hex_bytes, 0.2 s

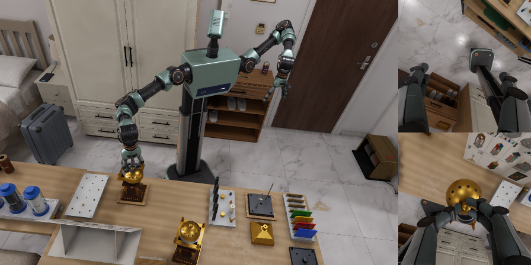R -228 1025 836, 0 100 -1, -94 0 -34, 7, tips 0 -13 145, 12 11 146, -12 12 147. L 548 896 1348, 0 100 0, -90 0 -43, 126, tips 0 75 145, 12 -74 147, -12 -74 147. Base. Camera 1377, 6 67 74, 100 -9 0

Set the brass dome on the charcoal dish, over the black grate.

8047FC800800800800FFF8008008008008008008008008008057FC8028008008000008008008008008008008008008007F19CD6E0
